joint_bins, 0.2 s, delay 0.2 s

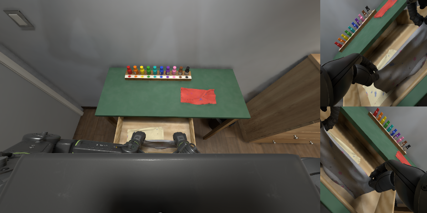R joints -30 20 -34 118 -26 -53 41, 258 -93 793, 0 0 -100, 99 13 0, 0, tips 14 36 103, 20 47 105, 5 46 105, -9 36 47, -18 35 43. L joints 27 44 -102 120 -20 -73 96, 260 103 798, 0 0 -100, -99 17 0, 0, tips 15 -36 102, 20 -48 105, 5 -47 104, -8 -36 47, -18 -35 43. Torso joints 842. Base. Head 0 62. Camera 115 1 1493, 47 0 -88, 0 -100 0

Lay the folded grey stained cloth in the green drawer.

136 126 129 121 133 129 126 0 128 128 128 128 128 128 128 128 128 128 128 128 128 128 128 131 126 131 121 133 134 126 0 128 128 128 128 128 128 128 128 128 128 128 128 128 128 128 128 128 128 128 128 128
